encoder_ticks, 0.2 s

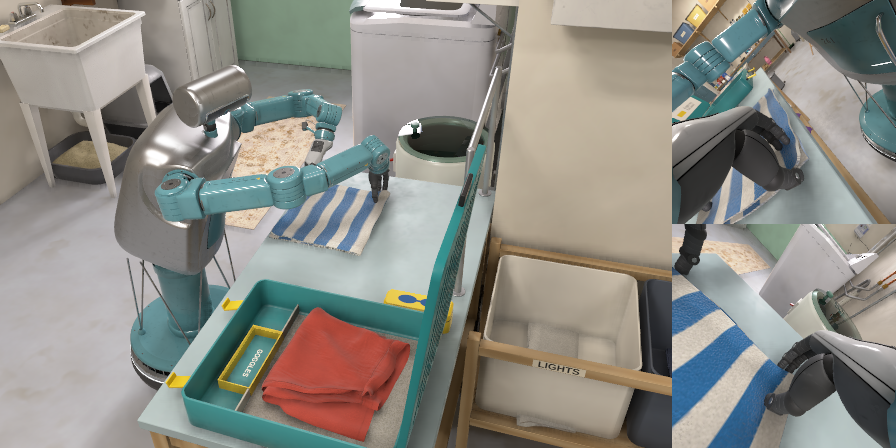R joints 120 -1 -93 46 116 -66 -37, 668 68 816, -1 -7 -100, 17 98 -7, 42, tips 15 18 124, 21 74 125, 4 76 125. L joints 99 53 -66 120 114 -70 -36, 459 114 818, -2 -10 -99, 17 98 -10, 42, tips 15 -20 124, 21 -76 125, 4 -77 125. Torso joints 70. Base. Camera 834 -1613 1893, -15 81 -57, 99 15 -4
3411,2038,996,2570,3368,1301,1626,42,15,18,124,21,74,125,4,76,125,3172,2651,1300,3413,3342,1253,1640,42,15,-20,124,21,-76,125,4,-77,125,70,0,0,2048

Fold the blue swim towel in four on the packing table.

3408,2046,994,2582,3366,1305,1628,0,18,55,113,20,52,119,4,63,122,3170,2646,1298,3414,3338,1257,1643,5,18,-49,115,21,-56,121,4,-66,122,69,0,0,2048
